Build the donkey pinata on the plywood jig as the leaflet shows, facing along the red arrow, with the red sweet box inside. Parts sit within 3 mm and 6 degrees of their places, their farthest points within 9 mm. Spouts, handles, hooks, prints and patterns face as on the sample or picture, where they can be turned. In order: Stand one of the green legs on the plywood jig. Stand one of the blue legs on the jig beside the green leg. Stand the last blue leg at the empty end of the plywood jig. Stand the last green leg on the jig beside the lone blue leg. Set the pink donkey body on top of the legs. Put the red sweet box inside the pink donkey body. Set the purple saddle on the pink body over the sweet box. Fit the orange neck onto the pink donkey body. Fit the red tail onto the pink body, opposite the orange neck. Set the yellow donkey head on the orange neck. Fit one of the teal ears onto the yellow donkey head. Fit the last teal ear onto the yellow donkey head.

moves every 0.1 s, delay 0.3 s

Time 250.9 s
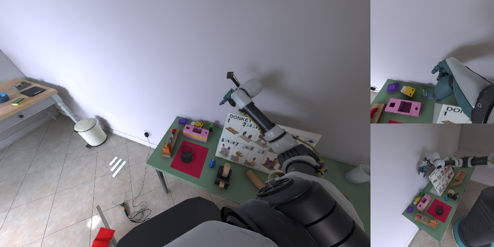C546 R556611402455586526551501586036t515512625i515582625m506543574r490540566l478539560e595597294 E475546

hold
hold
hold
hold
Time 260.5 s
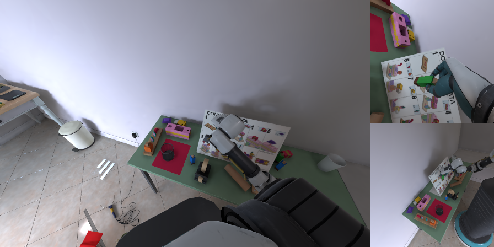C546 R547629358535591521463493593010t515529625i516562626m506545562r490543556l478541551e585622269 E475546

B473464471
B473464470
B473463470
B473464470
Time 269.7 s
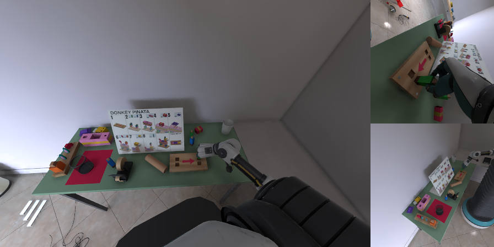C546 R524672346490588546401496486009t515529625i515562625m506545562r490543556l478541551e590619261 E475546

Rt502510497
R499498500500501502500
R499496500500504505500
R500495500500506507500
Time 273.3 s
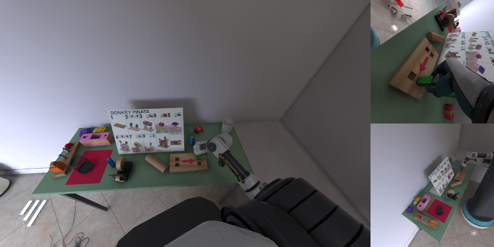C546 R521675349502595531400503496009t515529625i516562625m506545562r490543556l478541551e575627265 E475546

Rt502511497i502489497
R499500499t500501500i500499500
Rt500498500i500502500
Rt500496500i500504500
Rt501492500i500509500m500500502r500499502l500499501
Rt501484500i500519500m500499505r500498504l500499503
Rt501487500i500515500m500499506r501497505
Rm500500506r500499506l501499505
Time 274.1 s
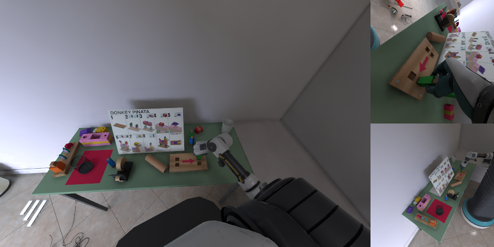C546 R521675349502595531400503496015t514525625i515565625m506545562r490543556l478541551e575628265 E475546

Rt500498500m500500506
Rm500499505r500500504
Rm500499505l500500502
Rm500500504r500500502
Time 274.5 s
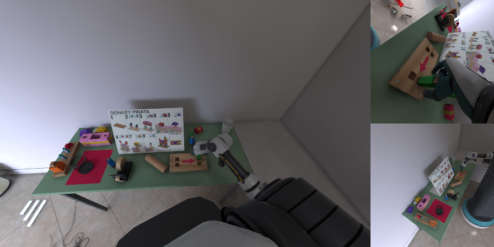C546 R521675349502595531400503496036t515512625i515582625m506544569r490540562l478540555e575628265 E475546

Rm499501504l500500502
Rm499501504r500500501
R500495500
R500483500m500500504
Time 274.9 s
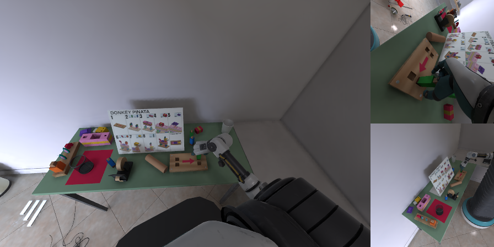C546 R521675349502595531400503496035t515512625i515582625m507543572r490540565l478540558e575627265 E475546

R498473503500499500500m500500501
R496470509501495500500m500500499
R494476515502491500500m500500498
R493487519503487501500
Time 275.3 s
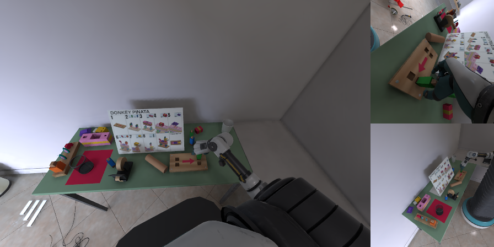C546 R521671349502595531400503496036t515512625i515582625m506544577r490540566l478540559e578625267 E475546

R494496520504484502500
R494499520504482502500
R495500519504482501500
R494500518504483502500
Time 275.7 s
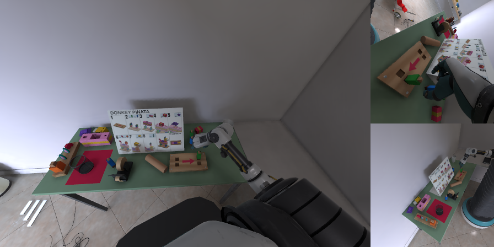C546 R519663355496594534402503481036t515512625i515582625m506544575r490540566l478540559e577624277 E475546

R495500517503483502500
R495499516503482502500
R495499517503482503500
R495500518503483503500
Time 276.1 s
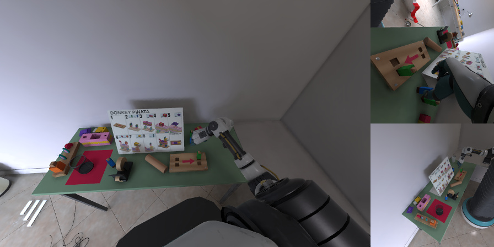C546 R517663363485592537409502459036t515512625i515582625m506544575r490540566l478540559e571623284 E475546

R495500519503483503500
R495500519503484503500
R494500518503486502500
R495499514502489502500
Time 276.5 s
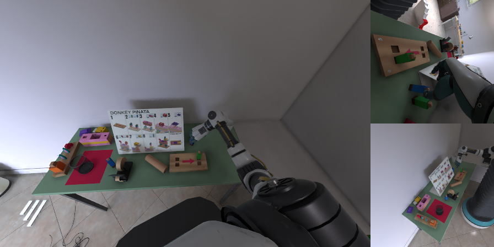C546 R514664372470589534425500434036t515512625i515582625m506544575r490540566l478540559e560620298 E475546

R496498509501492501500
hold
hold
hold
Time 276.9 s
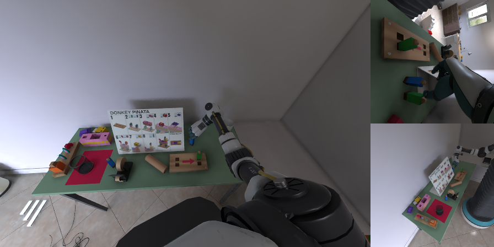C546 R512664378461587531438500422036t515512625i515582625m506544575r490540566l478540559e552615306 E475546

hold
hold
R500498498
hold
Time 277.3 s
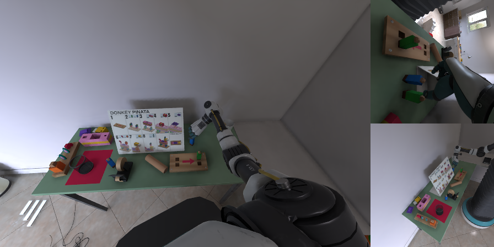C546 R512664379460587530440500420036t515512625i515582625m506544575r490540566l478540559e550614308 E475546

hold
hold
R500506498500499501500t500504499i500495500
R500514498500498501500
R499520498t500504500i500495500
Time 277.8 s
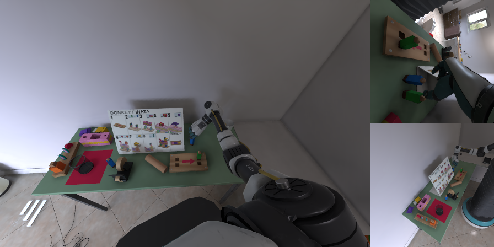C546 R512664379460587530440500420036t515512625i515582625m506544575r490540566l478540559e551614308 E475546

R499523499t500504500i500495500
R500519499i500495500
R500513499t500504500i500495500
R500506498t499504500i499495500
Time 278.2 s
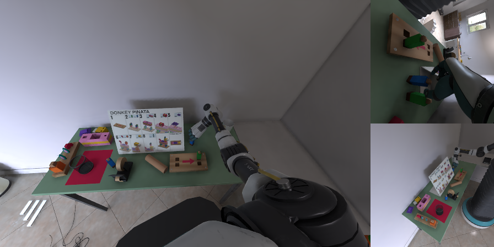C546 R512671379459586529441499419029t515516624i515577625m506543575r490540566l478540559e548613309 E475546

Rt499504500i499495500
Rt500504500i500495500
Rt500504500i500494500
Rt500504500i500494500
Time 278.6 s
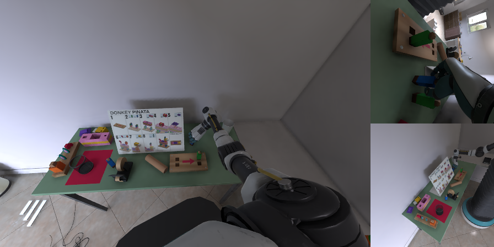C546 R512677379459586529442499419022t515521624i515571626m506543575r490540566l478540559e546612311 E475546

Rt500504500i500494500
Rt500505500i500494500
Rt500505500i501494500
Rt500505499i501494498m500500499
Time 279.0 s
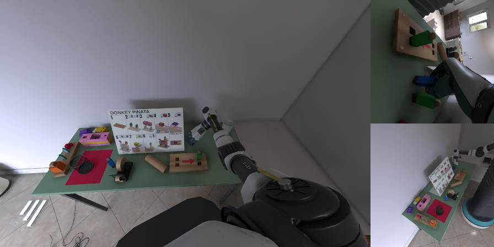C546 R512677379459586529441500419014t515525624i515565626m506543575r490540566l478540559e546612311 E475546

Rt501513496i502486495m500500497r500500498l501500498
R499497498t502521493i503479491r500500497
R499487496500501500500t503523492i504479491m500500497l501500497
R498478491500504501500t502524492i504478491m500500497r500500497
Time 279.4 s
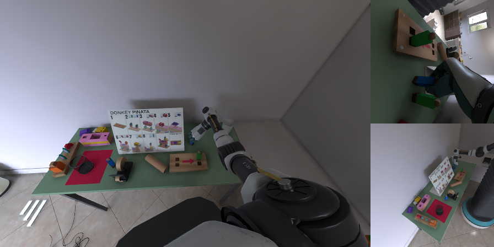C546 R512677379459586529441500419010t515527625i516561626m506544574r490540566l478540559e546612311 E475546

R497477481500508502500m500500497r500500497l500500498
R495482473500510504500m500500497r500500497l500500498
R494485468500512505500m500500497r500500497l500501498
R493489465500515505500
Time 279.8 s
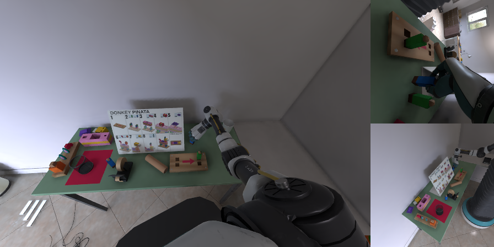C547 R512671377460586531438499421009t515528624i516560625m506544570r490540562l479540556e550615307 E475546

R493494462500516505500m500500497r500501497l500501498
R493496460501516506500
R493497461501517506500m500500497l500501498
R493498462501517506500m500500497r499501498
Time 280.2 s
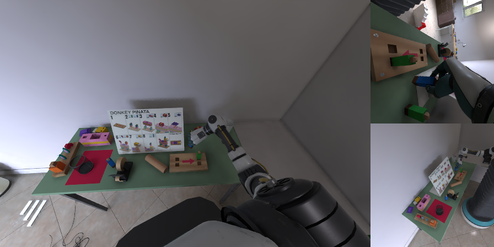C546 R509666364462584539424495435009t515528624i516560625m506544567r490540559l479541554e565623290 E475546

R494498463502516506500
R496499462503516505500
R501499464503517505500t503523492m500501499r500502499
R511499469503517505500
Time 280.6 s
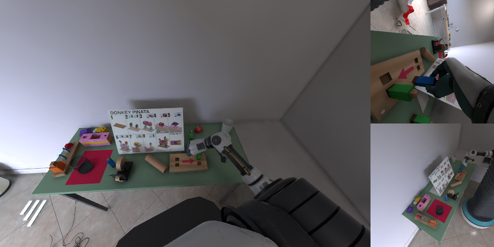C546 R507665346467580550410489458009t515528624i516560625m506544563r490542556l478542551e581624264 E475546

R522500477503517504500
R532502494503516504500
R535504508503512503500
R526509511502507502500
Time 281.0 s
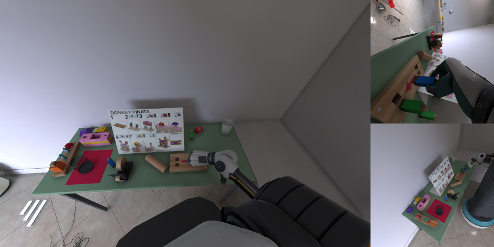C546 R511665335474576560404484479009t515528624i516561625m506545562r490543556l478542551e586622248 E475546

R514511507
R505507503
R500502500500500499500
hold
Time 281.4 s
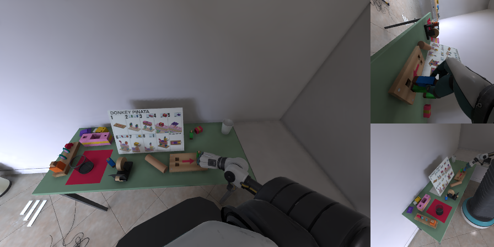C546 R523668336480573565402480493009t515528624i516561625m506545562r490543556l478542551e597611245 E475546

R498498500
hold
R498499501
R497501502501501501500
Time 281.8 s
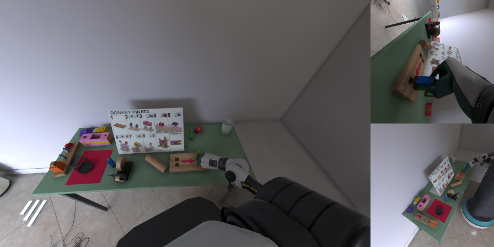C546 R524670336481573566402481493009t515528624i516561625m506545562r490543556l478542551e598611246 E475546

R497503502501502501500
R498504502500502501500
R498504501
R498504500
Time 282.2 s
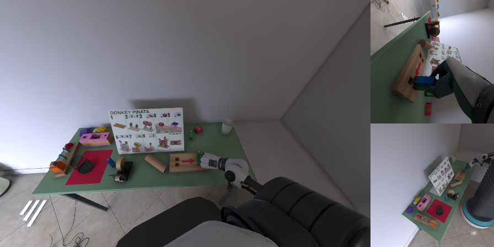C546 R524670337481572566402480493009t515528624i516561625m506545562r490543556l478542551e597611245 E475546

R499504500
R501502499
R502500497
R503499496
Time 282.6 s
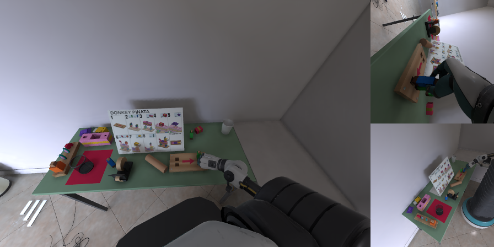C546 R524672337481572566402479495009t515528624i516561625m506545562r490543556l478542551e595614244 E475546

R503499496
R501500498499500499500
R498501501498500497500
R495501503496500495500
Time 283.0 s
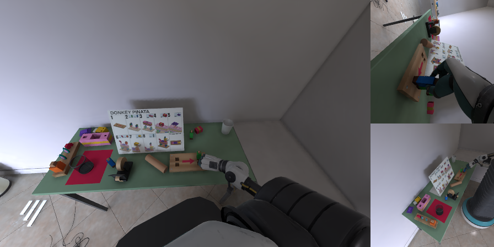C546 R525673336481572566402479495009t516528624i516561625m506545562r490543556l478542551e597612244 E475546

R494501504495500494500
R494501505495500494500
R495501505495500494500
R495500505495500495500
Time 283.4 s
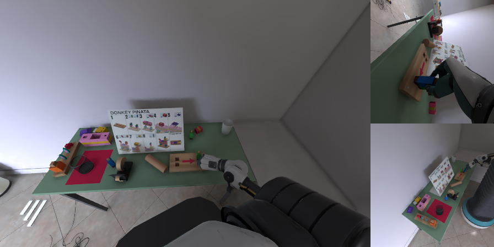C546 R525673336484575564402483495009t516528624i516561625m506545562r490543556l478542551e595613244 E475546

R494500504495500495500
R494500504495501494500
R494500505495501494500
R494501504496500495500
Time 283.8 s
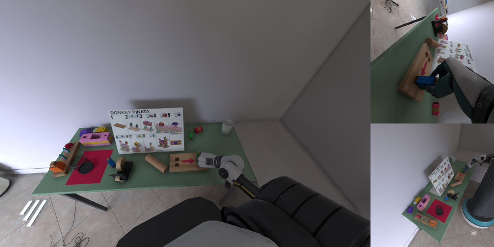C546 R523674338490581558401490496009t516528624i516561625m506545562r490543556l478542551e590619245 E475546

R495502503497500497500
R497502502
R498502501
hold
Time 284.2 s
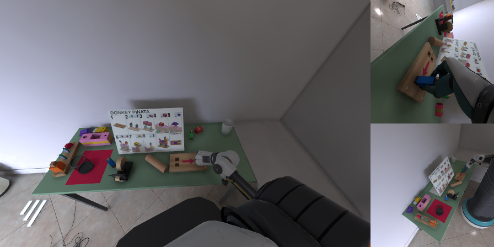C546 R522675339496585553400498497009t516528624i516560625m506545562r490543556l478542551e583624246 E475546

hold
R499499500
hold
hold
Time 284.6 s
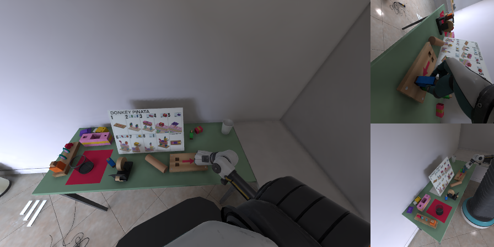C546 R521676340497585552400498497009t515528624i516561625m506545562r490543556l478542551e581625247 E475546

hold
Rt502516495i503484494
R499500501t501505499i501495499
R499501501t500499500i500501500
Rt500497500i499503500
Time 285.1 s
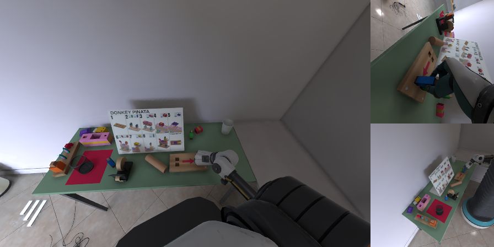C546 R521676339497585552400498497009t515528624i516561625m506545562r490543556l478542551e581625247 E475546

Rt500495500i499506500m500500501
Rt500483500i499520499m500500502r500499502l500498504
Rt500485500m500499507r500498506l500499503
Rt500491500i500512500r500498504l501497504
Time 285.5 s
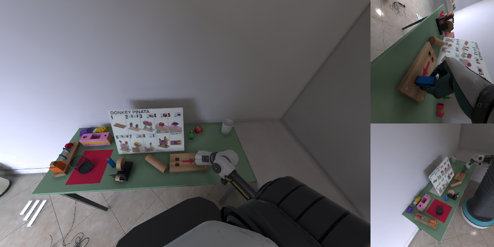C546 R521676339497585552400498497014t515525624i516564626m506545562r490543556l478542551e581625247 E475546

Rm500500506r500498506l501499504
Rm500500505r500499505l501499504
Rm500499505
Rr500500502l500500502
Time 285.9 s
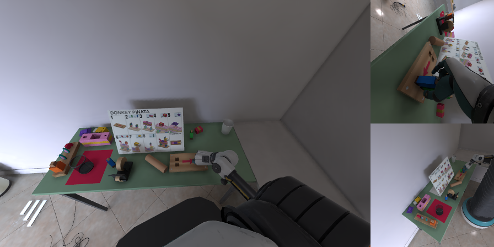C546 R521676339497585552400498497036t515511624i515582625m506544568r490541560l478540555e581625247 E475546

R499497500r500500501
R499489500r500500501
R499479501
R499468504499499499500
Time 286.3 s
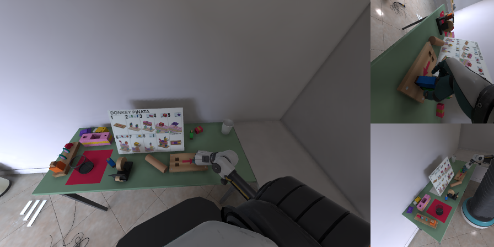C546 R521676340497585552400498497036t515512624i515582626m506543574r490540565l479539559e581625247 E475546

R498463509497499499500
R497465521493498499500
R498473529491497499500
R498480527492497499500
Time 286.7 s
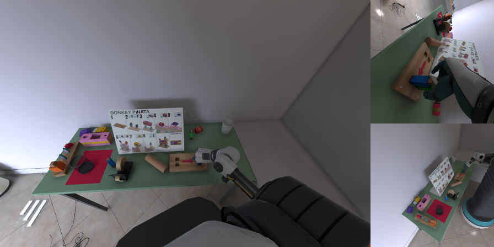C546 R522668340497585552400499497036t515512624i515582626m506543574r490540566l478539559e586622250 E475546

R498487518494498499500
R498493508
hold
R499498499
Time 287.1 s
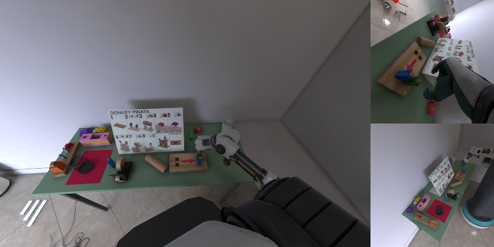C546 R521656350496591541400499493036t515512624i515582626m506543574r490540566l478539559e589617269 E475546

hold
hold
hold
R498500501
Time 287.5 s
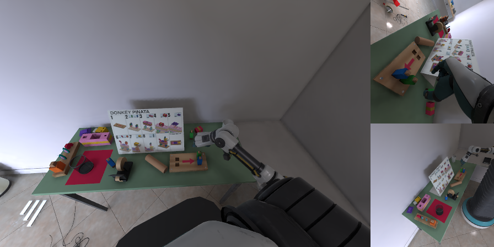C546 R521655351497592540400500492036t515512624i515582626m506543574r490540566l478539559e589617270 E475546

R498500501
R498500501
hold
hold
